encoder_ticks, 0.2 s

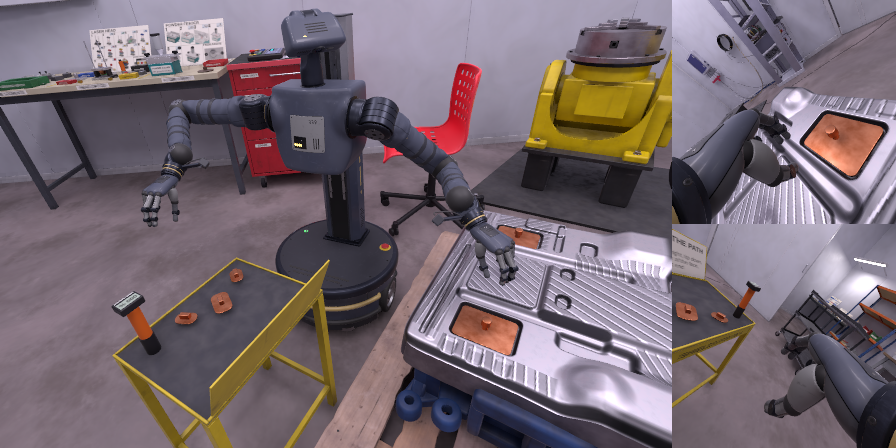R joints 82 87 -97 132 24 -37 69, 502 -302 655, 40 10 -91, 90 15 41, 78, tips 15 0 124, 23 93 126, 6 93 125, -10 40 66, -22 39 60. L joints -42 30 47 123 11 -58 48, 294 617 539, 21 26 -94, -55 -77 -33, 38, tips 15 -20 124, 24 -74 126, 7 -73 125, -10 -40 66, -21 -39 59. Torso joints 357. Base. Camera 1072 580 1174, -74 -39 -54, -42 90 -8
2984,3040,945,3544,2327,1631,2833,78,15,0,124,23,93,126,6,93,125,-10,40,66,-22,39,60,1565,2388,2580,3452,2178,1391,2590,38,15,-20,124,24,-74,126,7,-73,125,-10,-40,66,-21,-39,59,357,0,0,2048

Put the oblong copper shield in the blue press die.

2985,3041,945,3544,2328,1631,2832,78,15,0,124,23,93,126,6,93,125,-10,40,66,-22,39,60,1606,2448,2533,3453,2204,1378,2579,38,15,-20,124,24,-74,126,7,-73,125,-10,-40,66,-21,-39,59,357,0,0,2048
